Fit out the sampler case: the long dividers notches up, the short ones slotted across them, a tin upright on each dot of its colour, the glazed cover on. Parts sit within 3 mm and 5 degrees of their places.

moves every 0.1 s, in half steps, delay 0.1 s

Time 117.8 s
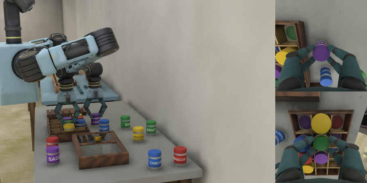C511 R420607637500600500404500473037t519473630i519527631m481526631r481474631e468519586 L447611675500600500596500527030t518523631i519477631m481477631r481523631e394528722

R594470424500518500500e513486356 L496422482t500490497i500516494m500515495r500485495
R604484414500522500500e505500345 L493404467t500487496i500520493m500519493r500480493
R607494408500522500500e495512340 L487404440
R608498404498522499500 L482416417
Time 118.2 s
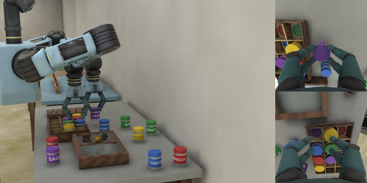C511 R431600628500600500402500480042t519470631i519529631m481529631r481471631e470516566 L446603673501600500596499528027t519522631i519479631m481480631r481522631e393523722

R607500401498522499500 L475440395
R604500397498522499500 L474460381t499489496
R603500395498522499500e445562358 L472480373
R602500394498522499500e436572367 L471492370
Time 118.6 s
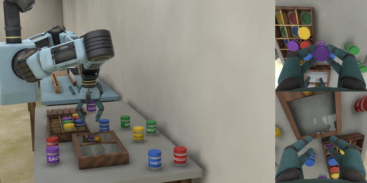C511 R451599612499600501400499493042t519470631i519529631m481529631r481471631e467521540 L443590658501600500596499527026t519521630i519479631m481480631r481522631e397517716

R600502393496522498500e432572383 L472502373
R599502390496522498500 L472510380t500490497i500516494m500515494r500484494
R597502389496522498500 L475520400t500489496i500518493m500517493r500482493
R596502388496522498500 L479526422
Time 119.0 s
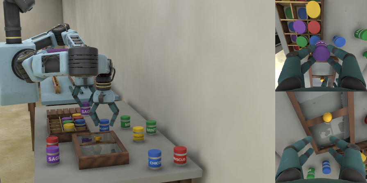C511 R465599597499600501400499504042t519470631i519529631m481529631r481471631e456532520 L440589640501600501596499528026t519521630i519479631m481480631r481522631e406515703

R596500388498522499500 L487522454t499489497
R596500388499524497500 L492512477t499491498i500516495m500514495r500485495
R596500388496524498500 Lt499493498i500513496m500511496r500488496
R596500388496524498500 L496500498
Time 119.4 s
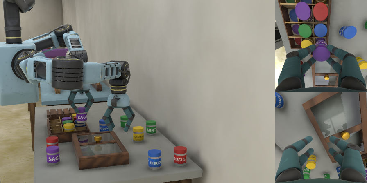C511 R483600578499600501401499517042t519470631i519529631m481529631r481471631e446538511 L437593628500600500596500527026t519522630i519479631m481480630r481522630e410517696

R595500390496522498500
R595500390498522499500
R595504390499522497500 L497500501
R592512395497522496500
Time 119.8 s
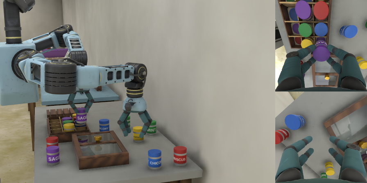C511 R496600563499600501404499528042t519470631i519529631m481529631r481471631e443540508 L437593627500600500596500527026t519522630i519479631m481479630r481522630e410517696

R575526413497518496500
R556534435496514498500
R533530461
hold
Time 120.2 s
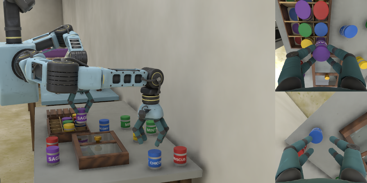C511 R511603546499600501408499539042t519470631i519529631m481529631r481471631e444540510 L437593627500600500596500527026t519522630i519479631m481479630r481522630e410517696

hold
hold
R498500499
hold
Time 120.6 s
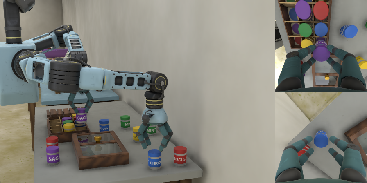C511 R513605544500600500409500541042t519470631i519529631m481529631r481471631e445539510 L437593627500600500596500527026t519522630i519479631m481479630r481522630e410517696

hold
hold
R496498503
L496500503
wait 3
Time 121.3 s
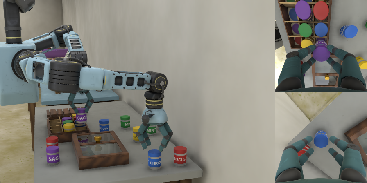C511 R513605544500600500409500541042t519470631i519529631m481529631r481471631e445539510 L437593627500600500596500527026t519522630i519479631m481479630r481522630e410517696

R497508501 L497514501
R497520501501502498500 L497530501
R497528501 L497546501
R497530501 L497554501
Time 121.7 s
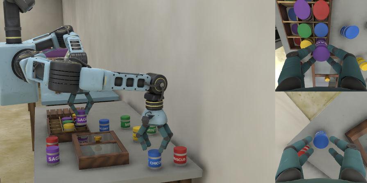C511 R513607544500600500409500541042t519470631i519529631m481529631r481471631e445540510 L437595627500600500596500527026t519522630i519479631m481479630r481522630e411517696

R496522500 L497556501500500500500i501512496m501512496r501487496
L497556501t500491497i501514495m501514495r501485495
L497548501t500490497i501516494m501516494r501483494
L496540503t500489496i501518493m501518493r501481493
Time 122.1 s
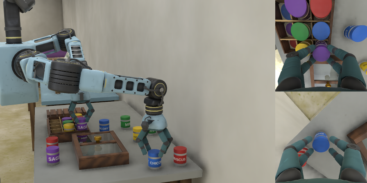C511 R513611544500600500409500541042t519470631i519529631m481529631r481471631e446540510 L437605627500600500596500527026t519521630i519479631m481480630r481522630e412521694

L497526501i501518493m501518493r501481493
Lt499493498i501512496m501512496r501487496
Li501512496m501512496r501488496
Li501512496m501512496r501487496
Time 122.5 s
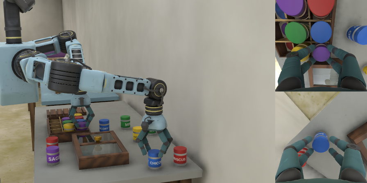C511 R513611544500600500409500541042t519470631i519529631m481529631r481471631e445540510 L437609628500600500596500527026t519521630i519479631m481480630r481522630e413524694

Li501513496m501512496r501487496
hold
Rt500505500i500496500m500496500r500505500 Lt500495498i501509497m501509497r501490497
R499500502500498500500 L497498501t500498499i500503499m500503499r500497499
R499504502t500505500i500496500m500496500r500505500 Lt500501500i500499500m500499500r500501500
Rt500505500i500496500m500496500r500505500 L497496501t500503500i500497500m500497500r500503500
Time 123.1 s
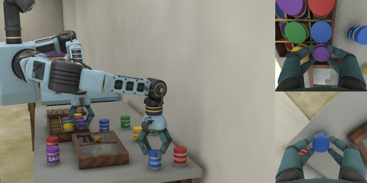C511 R513611544500600500409500541035t519475631i519526631m481526631r481475631e446540510 L437609627500600500596500527028t519522630i519478631m481479630r481522630e413524694

R499504502t500505500i500496500m500496500r500505500 L497492501t500505500i500495500m500495500r500505500
R497500501t500505500i500496500m500496500r500505500 L501470503t500506500i500493500m500493500r500506500
R497494501t500502499i500497499m500498499r500503499 L507450508t500504501i500495500
R497470501t499507497i500490497m500490497r500510496 L535444528
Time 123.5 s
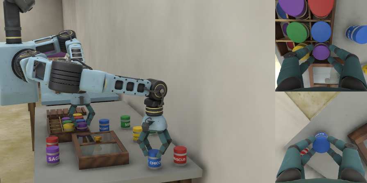C511 R513612544500600500409500541029t519478632i519524631m481523631r481478631e446540511 L437607628500600500596500527039t519528630i519473631m481473631r481528630e413523694

R494442506500496500500t499511496i500482495m500483495r500517494 L564452549r500501501
R483412518500492500500t500513495i500480493m500480493r500519493 L588468569
R467394535499488502500t500510497i500483495m500483495r500516495 L599482577
R444400556497484501500t500511497i500482494m500482494r500518494 L603492582
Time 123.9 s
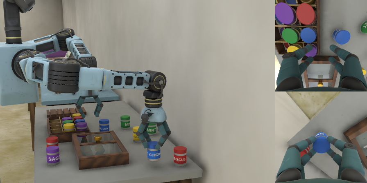C511 R513605545500600500408500539026t519480630i519522631m481522630r481480630e445540510 L445600633500600500596500527042t519529631i519471631m481471631r481529631e411521698

R425418578497482501500 L607498584
R411446592500482500500t499511496 L607500584
R403468602500482500500 L608502582
R398486606501480503500 L608506582
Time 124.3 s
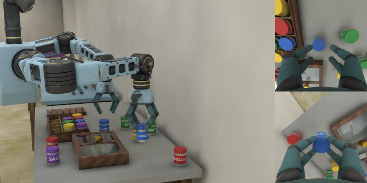C511 R501590557501600499404501530026t519480630i519522631m481521630r481480631e442539508 L465599648499600500596501527042t519529631i519471631m481471631r481529631e411525700

R396494610501480503500 L603514579
R395498611501480503500 L583526566
R395500611502482501500 L560536549
R394500610502482501500 L534530530
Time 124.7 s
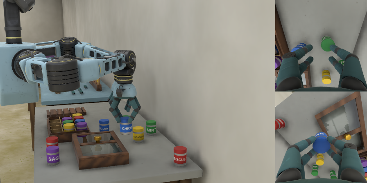C511 R488589572501600499402501520026t519480630i519522631m481522630r481480631e444538510 L479601658499600499596501527042t519529631i519471631m481471631r481529631e414531695

R394500610501482503500e554462548
R392500610501480503500e561450559
R393500608501480503500
R392500605501482503500
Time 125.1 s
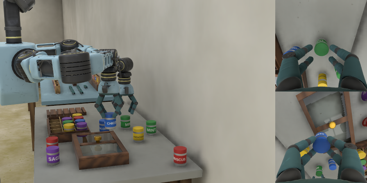C511 R470589592501600499400501509026t519480630i519522631m481522630r481480631e452534516 L483605662500600500596500527042t519529631i519471631m481471631r481529631e415535693

R390500604501482503500 L498500499
R387502602502482501500
R384502603502480501500
R382502599502480501500e550454646
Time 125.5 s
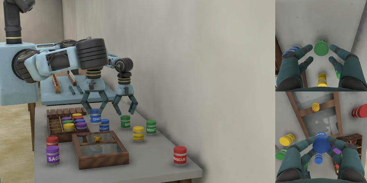C511 R455589606501600499400501500026t519480630i519522631m481522630r481480631e463525532 L484605662500600500596500527042t519529631i519471631m481471631r481529631e415535693

R380500598503482504500e536456654
R379500596503482504500
R377500592503482504500
R376502589501480503500
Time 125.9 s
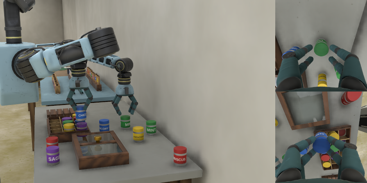C511 R435589624501600499401501489026t519480630i519522631m481522630r481480631e470518556 L484605662500600500596500527042t519529631i519471631m481471631r481529631e415535693

R374502588501480503500e478484666
R372506587501482503500
R377510583504482502500
R394520569504486502500
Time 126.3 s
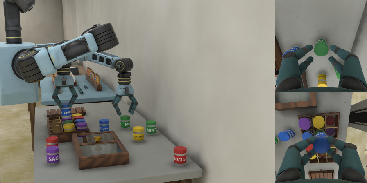C511 R417590638501600499402501479026t519480630i519522631m481522630r481480631e468515582 L484605662500600500596500527042t519529631i519471631m481471631r481529631e415535693

R416528554504488502500t500510497i500481493m500482493
R445524534
hold
hold
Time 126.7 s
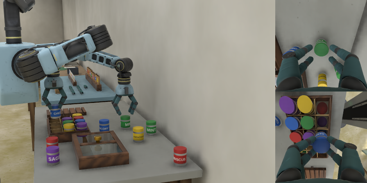C511 R405593646501600500404501473025t519480630i519522630m481521630r481480631e461516600 L483605662500600500596500527042t519529631i519471631m481471631r481529631e415535693

Rt499506499i500487496m500488496r500512496
hold
hold
Ri500488496
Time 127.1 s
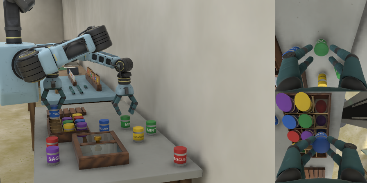C511 R403594646500600500404500472026t519479631i519522630m481521630r481479631e461517601 L483605662500600500596500527042t519529631i519471631m481471631r481529631e415535693

hold
R501500498 L499498497
hold
hold
R498500499
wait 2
R498516499 L500510500
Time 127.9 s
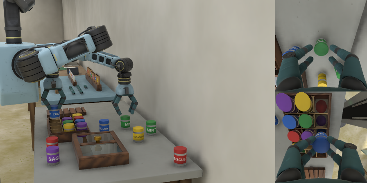C511 R404594646500600500404500472026t519479631i519522630m481521630r481479631e461517601 L484605662500600500596500527042t519529631i519471631m481471631r481529631e415535693

R498532499498500499500 L501522498
R499546497e497514514 L501532498
R499554497e496516516 L499532497
R499558497t500508498i500487496m500487496r500513496e496518516 L498524499
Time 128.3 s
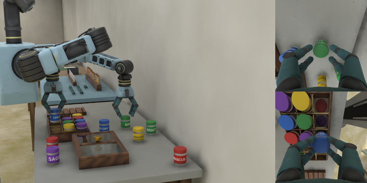C511 R404599646501600500404500472026t519479631i519522630m481521630r481479631e461519602 L484608662500600500596500527042t519529631i519471631m481471631r481529631e415536692

R496558498t500510497i500485495m500485495r500515495
R498550499t499511496i500483494m500483494r500517493
R498540499t499511496i500482493r500518493
R498526499
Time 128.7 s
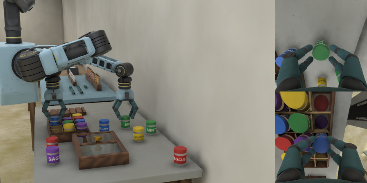C511 R404608646501600499404500472025t519480631i519522630m481521630r481480630e460522605 L484611662500600500596500527042t519529631i519471631m481471631r481529631e416538692

Rt499508498i500484495m500485495r500515495
Rt499506498i500488496m500488496r500512496
Rt499507498i500487496m500487496r500513496
Rt500509497i500485495m500485495r500515495
Rt500511497i500483494m500483494r500517494
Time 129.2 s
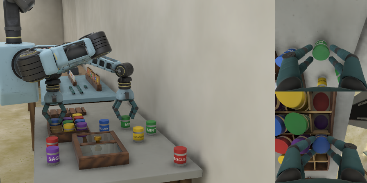C511 R404610646500600500404500472026t519480631i519522630m481521630r481480631e460523606 L484611662500600500596500527042t519529631i519471631m481471631r481529631e416538692

Rt500508497i500486495m500487495r500514495 Lt500495500i500504500m500504500r500494499
Rt500503500i500495499m500496499r500505499 L498500499
R498500499t499498500i500501500m500501500r500499500 L498502499t500495500i500504500r500495500
Rt499496500i500503500m500503500r500497500 L498504499t500495500i500504500m500504500r500496500
R500494500t500495500i500505500m500505500r500495500 Lt500495500i500504500m500504500r500496500
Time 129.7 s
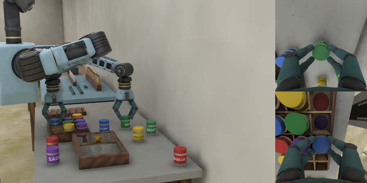C511 R404610646500600500404500472029t519478631i519523630m481523630r481478631e460523606 L484611662500600500596500527033t519524631i519475631m481474631r481524631e416538692

R504470497t500493500i500507500m500507500r500493500 Lt500495500i500504500m500504500r500495500
R515444494t500494500i500507500m500507500r500493500 L498494499t500501500i500499500m500499500r500499500
R548440483t500497500i500502500m500503500r500496500 L496474500t500496498i500507498m500507498r500494498
R587450470m500501500 L493446501t500490497i500515496m500515496r500486496
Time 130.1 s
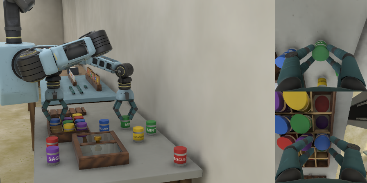C511 R405605646501600500404500472043t519471631i519530630m481529630r481471631e460522604 L484611662500600500596500527030t519522631i519476631m481475631r481522631e416538691

R618470460m500500501e552484380 L479416505t500489496i500518494m500517495r500484494
R632484454e547492368 L461398508t500492497i500513496m500513496r500488496e477428547
R636494452e538498368 L431400517t499491497i500515495m500514495r500486495
R639498451e528504370 L403416527t499490497i500517495m500516495r500484495
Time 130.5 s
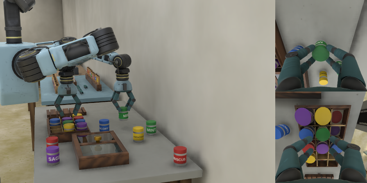C511 R423600640500600500404500472042t519471631i519529630m481530631r481471631e468519588 L481598663501600500596499527025t519520630i519478631m481477630r481520631e414531696

R641498452 L381442533t499489497i500518494m500518494r500482494
R642500450 L370466538
R642500450i500500501 L362484539t500489496
R642502450 L360494539r500483493
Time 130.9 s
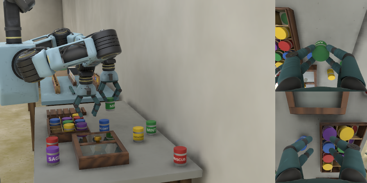C511 R446599633500600500404500472042t519471631i519529631m481530631r481471631e472520567 L463589668502600500596498527025t519519630i519478631m481478630r481520631e403521710

R642500450e493514421 L358498538
R643500451e492512432 L359500537
R643500451e491512445 L361504538
R643502451e493516455 L366510536
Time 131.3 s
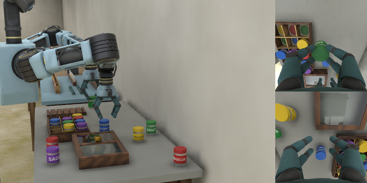C511 R468599625500600500404500472042t519471631i519529631m481530631r481471631e471523553 L442589674502600500596498527024t519519630i519478631m481478630r481520630e388517724

R642506450e495516468 L385520531
R636512452e499520481 L411526522
R613526460e503522495 L443524512
R586538468e504518502
